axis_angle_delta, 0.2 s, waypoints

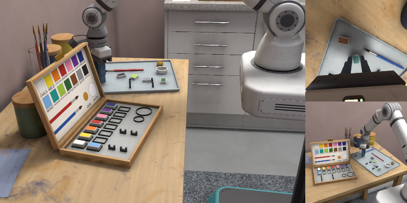R 662 27 24, 0 0 -100, 72 -69 0, 26. Base. Camera 256 1203 562, 16 -87 -46, -98 -18 -1

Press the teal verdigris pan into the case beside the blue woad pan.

position: 0.0 0.0 -0.2; rotation: 0.15 -0.98 -0.09 0.1
base: 0.0 0.0 0.0
